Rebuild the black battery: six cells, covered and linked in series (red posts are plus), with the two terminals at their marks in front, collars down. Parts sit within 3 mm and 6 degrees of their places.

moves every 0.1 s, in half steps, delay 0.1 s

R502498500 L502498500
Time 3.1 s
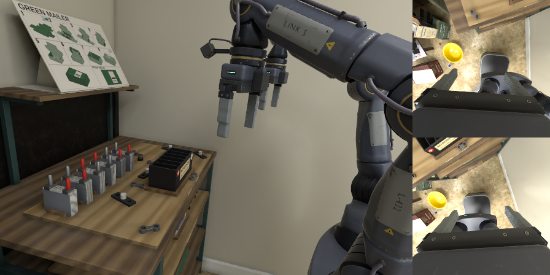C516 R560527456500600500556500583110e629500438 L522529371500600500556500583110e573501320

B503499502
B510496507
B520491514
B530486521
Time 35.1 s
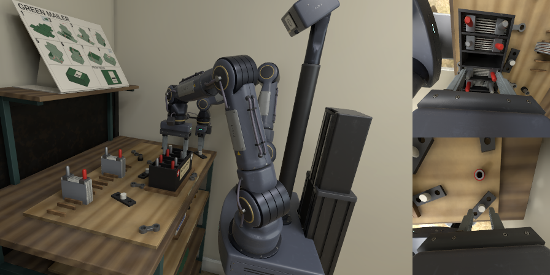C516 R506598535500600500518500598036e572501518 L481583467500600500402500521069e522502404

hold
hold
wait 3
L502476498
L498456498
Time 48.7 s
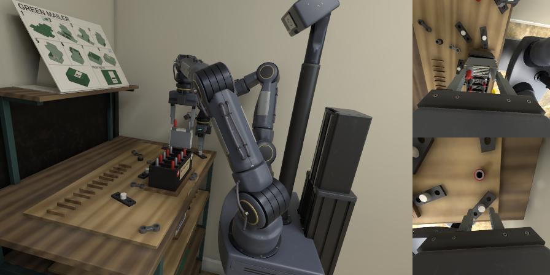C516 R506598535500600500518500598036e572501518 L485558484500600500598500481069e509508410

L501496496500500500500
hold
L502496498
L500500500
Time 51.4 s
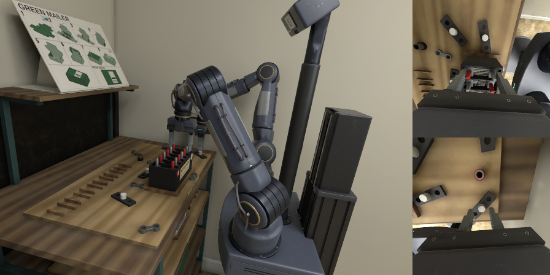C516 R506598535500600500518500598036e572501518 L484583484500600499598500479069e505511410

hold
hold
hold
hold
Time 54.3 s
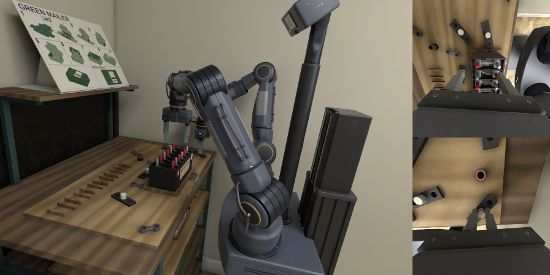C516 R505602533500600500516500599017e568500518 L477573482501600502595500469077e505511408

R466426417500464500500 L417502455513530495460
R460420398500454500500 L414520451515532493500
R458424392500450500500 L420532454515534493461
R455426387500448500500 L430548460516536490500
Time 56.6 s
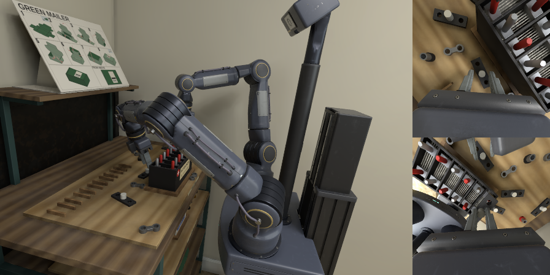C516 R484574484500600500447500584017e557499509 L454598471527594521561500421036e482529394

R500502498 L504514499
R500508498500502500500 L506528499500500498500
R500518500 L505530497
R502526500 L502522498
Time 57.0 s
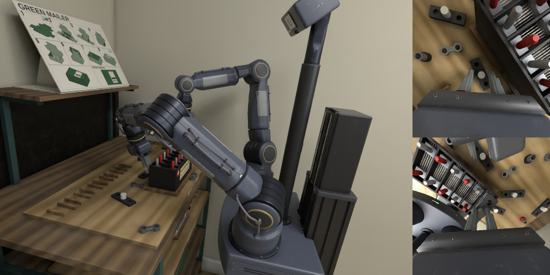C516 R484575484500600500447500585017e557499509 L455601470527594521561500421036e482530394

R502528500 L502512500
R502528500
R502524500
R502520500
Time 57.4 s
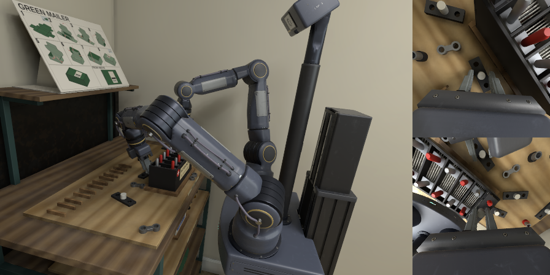C516 R484581484500600500447500585017e555499508 L455604470527594521561500421036e481531394

R502510500
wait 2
R502500500500500500510 L502500500500500500474
R502500500500500500507
hold
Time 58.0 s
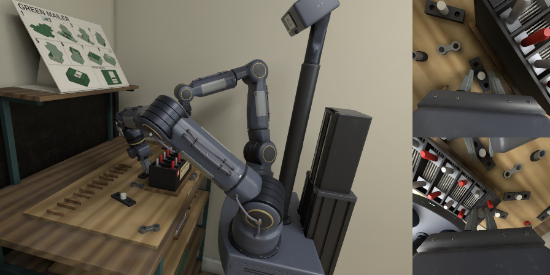C516 R484583484500600500447500585017e554499508 L455604470527594521561500421036e481531394

hold
hold
hold
R502486500 L502484500500494502500
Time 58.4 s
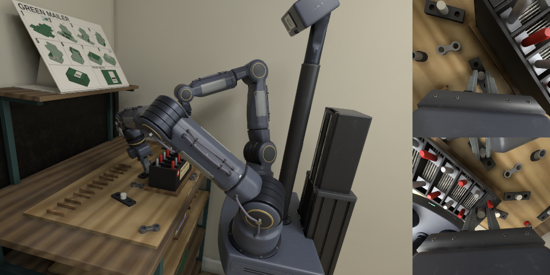C516 R484583484500600500447500585024e554499508 L455604470527594521561500421017e481531394

R502464500 L502462500500484502500
R499460513500506502500 L502430500500466500500
R492478537500520502500 L502404498500442500500
R482502569500540500512 L503388493500424500500
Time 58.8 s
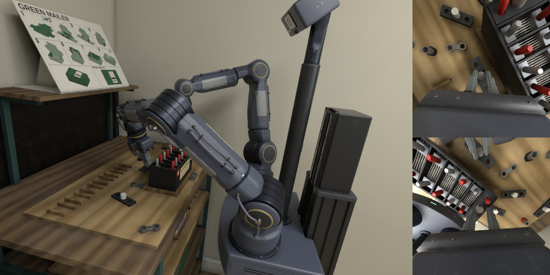C516 R484578486500600500450500587024e556499509 L455594470523594525574500433017e484527393

R474522600500562500500 L508386488500414500500
R468536617500578500500 L516392478502410500500
R464542626500590500500 L527402463500408500500
R464546628500596500500 L540424446500406500500
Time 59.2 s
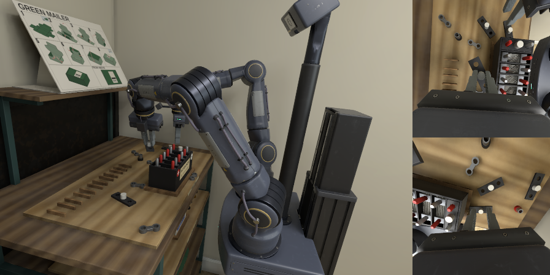C516 R478583507500600500493500600026e553500510 L457572467504594534599501488017e499512386

R466546628500596500500 L554458429500406498500
R467546624502590502500 L560496417500410498500
R467546622502582502500 L563528415500416500500
R470540607500568502500 L556544427500432500500
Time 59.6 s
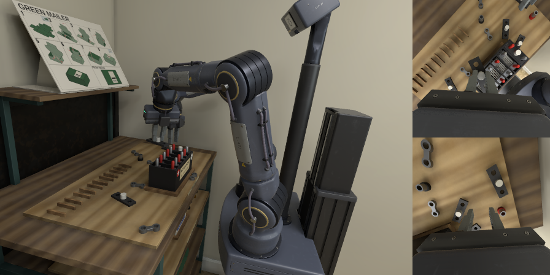C516 R471591529500600500550500587036e542504512 L466565455485594531590500544017e523502375

R477532583500546500500 L542542446500452498500
R485518546500522500500 L524528470500474498500
R494508520502508502500
L505502495
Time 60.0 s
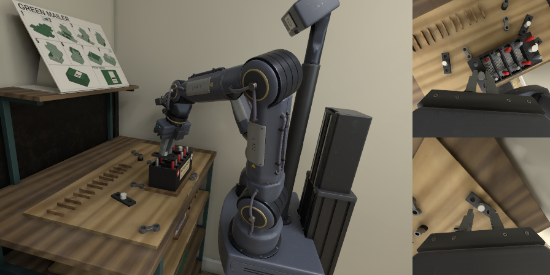C516 R466599548500600499578500563036e531510515 L475573443474594523567500574017e535500368

R502496498500500502500
R502498498
R502498498500500500500
R502506498 L502500500
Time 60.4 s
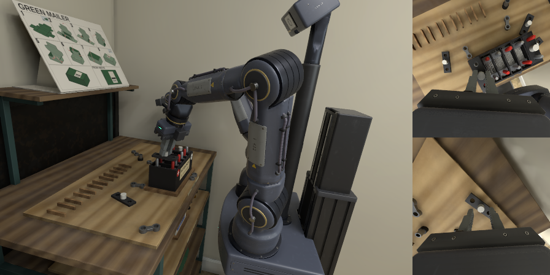C516 R466599548500600500578501563036e531510515 L475573443475594523568500574017e535500368

R500520500e483506496 L502504500
R500530500500498500500 L502514498
R500528500 L502522498
R500518500 L502528498
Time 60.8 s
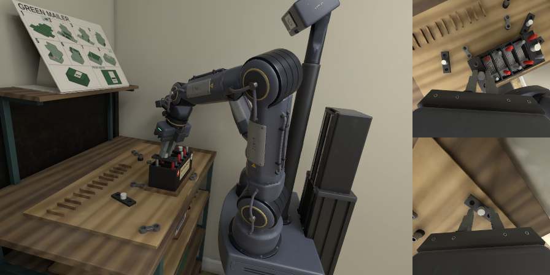C516 R465603548500600500577500563036e529510514 L475575443475594523568500574017e535500368

R502506498 L502528500
R502500498 L502526500
L504522499
L502514498
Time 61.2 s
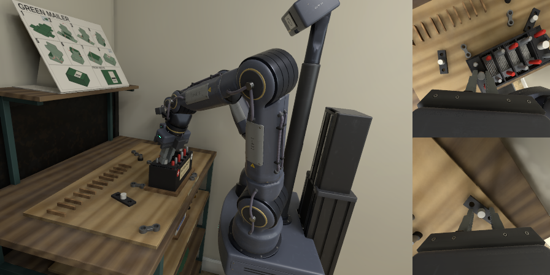C516 R465605548500600500577500563036e528511515 L475581443475594523568500574017e533500369

L502506498
hold
hold
R502498500500500500473 L502498500500500498510
L502498500500500500507
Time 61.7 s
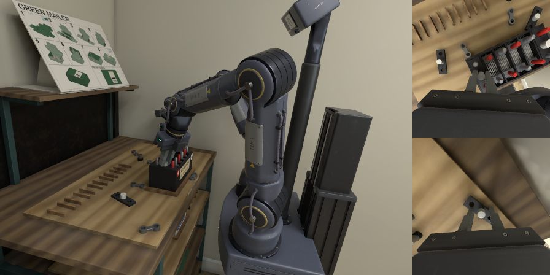C516 R465605548500600500577500563036e528511515 L475582443475594523568500574017e533500369

hold
hold
hold
hold
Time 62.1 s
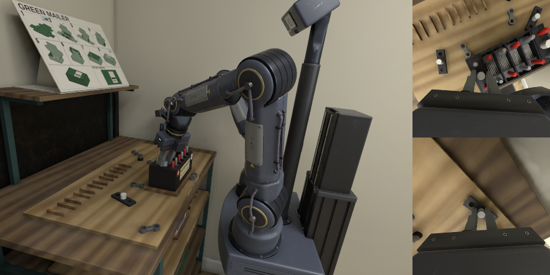C516 R465605548500600500577500563017e528511515 L475582443475594523568500574024e533500370

R503488493 L502488500
R504472483 L502470500
R510452459500502500500 L496462493500504498500
R518440431500504500500 L482472483497510497500
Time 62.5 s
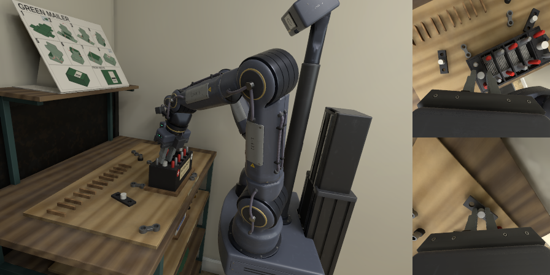C516 R466602546500600500577500563017e529510514 L475580443475594523568500574024e533500369

R523432407500504500500 L463494469492520491500
R527432396500506498500 L441518453485532489500
R526436394500506498500 L426536440481542486512
R525438390500506498500 L418550434476550485500
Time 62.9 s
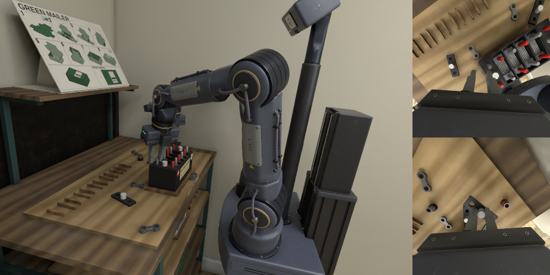C516 R470588527500600500580500560017e540503508 L465579436485597520579500561024e529501370

R527440388500506500500 L420560433473552487500e404534521
R529442387500506500500 L428568440473550489500
R530448385498506500500 L447566454478538494500
R530452381498506498500 L467556470485526497500
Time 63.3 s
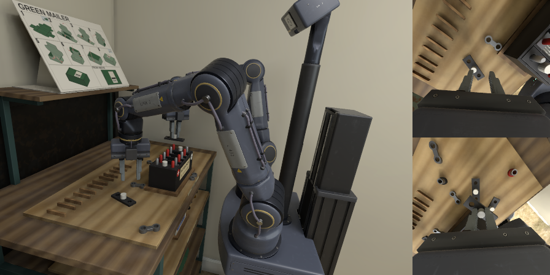C516 R475577507500600501582500557017e551499505 L451590424498600507594499534036e511507374

R528464385500506498500 L485536487492514500500
R527478388500504500500 L495516495
R523500409500504500500
R516520443
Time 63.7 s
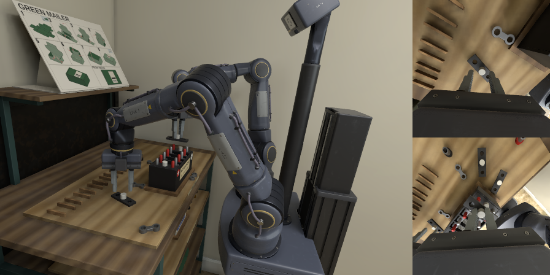C516 R481570481500600500584500554017e556498502 L446598420501600500598499521036e504511376

R507526474
R504516491 L502500502
hold
hold
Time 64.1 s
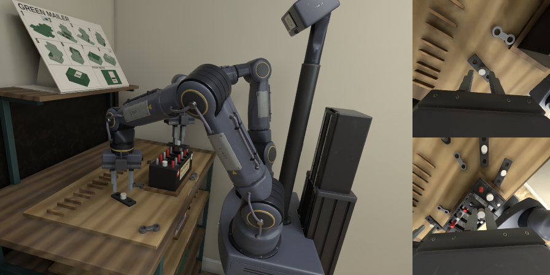C516 R482574475500600500585500553017e555498499 L446599420500600500598500522036e504510376

hold
R500504502 L502498500
R499510504
R501518504
R500524502
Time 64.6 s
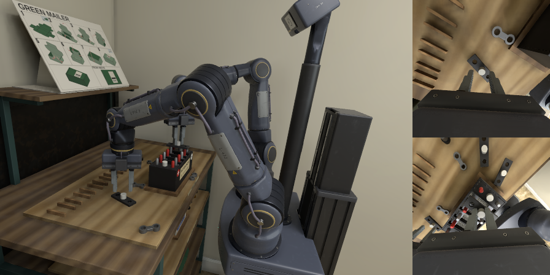C516 R482575476500600500585500553017e555498499 L446599420500600500598500522036e504510376

R502528500
R502528500
R502524502
R502518502
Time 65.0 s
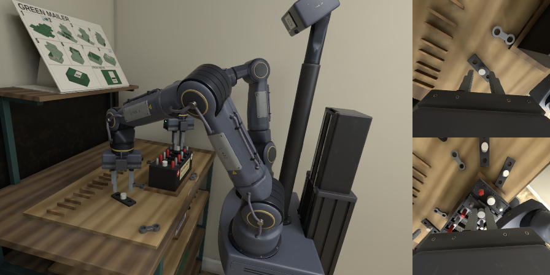C516 R482581476500600500585500553017e553498499 L446598420500600500598500522036e504510376

R502512502
R502508502500500500500
hold
hold
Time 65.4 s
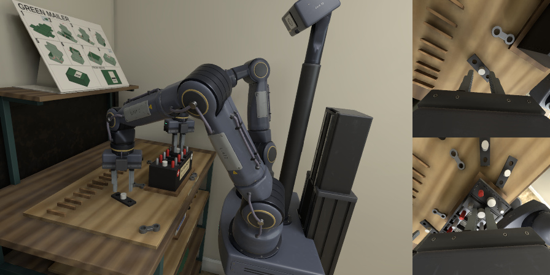C516 R482582476499600500585501553017e553498499 L446598420500600500598500522036e504510376

R500496502
R502488502500500498500
R502486500497498497500
R502490498493498495500
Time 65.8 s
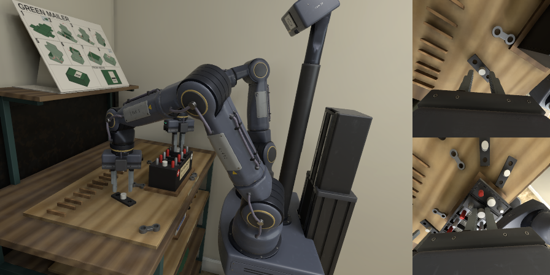C516 R482581476500600499585500553017e553498499 L446599420500600500598500522036e504511376

hold
hold
hold
R504500499498500498500
R504504501
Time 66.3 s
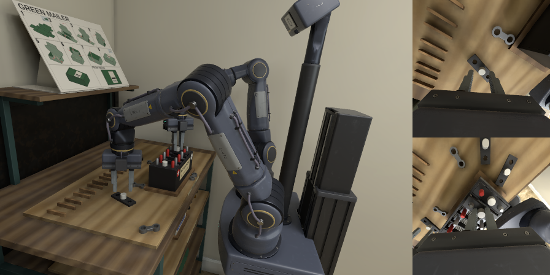C516 R482581476502600496584500554017e553498499 L446598420500600500598500522036e504510376

R502510502
R502516502
R502512500
hold
